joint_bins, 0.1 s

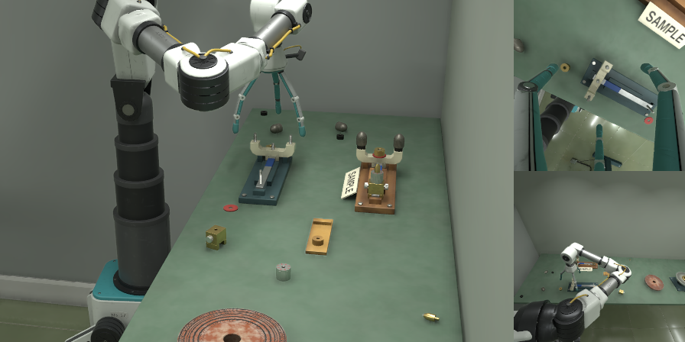R joints 68 53 -63 123 -98 101 -18, 390 -160 122, 3 3 -100, -13 -99 -3, 175, tips 0 -95 200, 83 48 200, -83 48 199. Torso joints 373. Base. Camera 481 -2004 795, -6 91 -40, 100 7 -1

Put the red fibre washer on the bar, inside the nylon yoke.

127 135 129 130 130 127 120 230 128 132 128 125 126 128 132 126 128 128 128 128 128
